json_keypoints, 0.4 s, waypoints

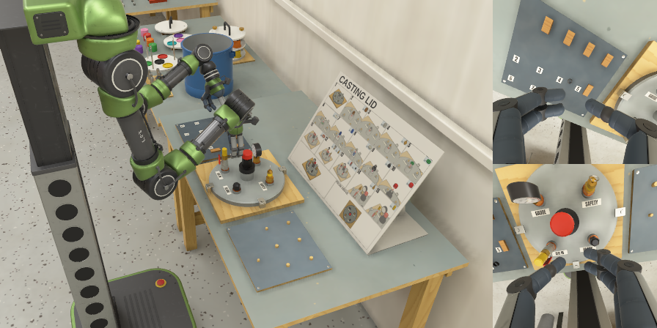R 453 -10 1002, 0 1 -100, -8 -100 -1, 26, tips 0 -22 145, 12 21 146, -12 21 147. L 487 302 972, 0 0 -100, 38 -92 0, 26, tips 0 22 129, 12 -21 131, -12 -21 131. Base. Camera -10 -1317 1987, 29 74 -60, 93 -36 1
{"right": {"points": [452.5, -11.2, 1122.1, 454.4, 12.7, 1002.3, 450.9, -33.4, 1002.0], "thumb": [0.0, -22.2, 145.4], "index": [11.5, 21.4, 146.3], "middle": [-11.5, 20.9, 146.6]}, "left": {"points": [486.9, 302.3, 1091.7, 495.9, 280.9, 971.8, 478.3, 323.5, 971.7], "thumb": [0.0, 22.4, 129.1], "index": [11.5, -20.7, 130.7], "middle": [-11.5, -20.9, 130.6]}, "base": [0.0, 0.0, 0.000]}

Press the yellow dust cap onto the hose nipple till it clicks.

{"right": {"points": [472.7, -187.5, 1109.2, 477.9, -165.4, 989.1, 466.2, -210.1, 989.2], "thumb": [0.0, -22.1, 145.4], "middle": [-11.5, 21.8, 146.5]}, "left": {"points": [487.3, 302.0, 1091.7, 496.2, 280.8, 971.7, 478.7, 323.4, 971.7], "thumb": [0.0, 21.7, 129.0], "index": [11.5, -20.2, 130.6], "middle": [-11.5, -21.0, 130.6]}, "base": [0.0, -0.2, 0.000]}
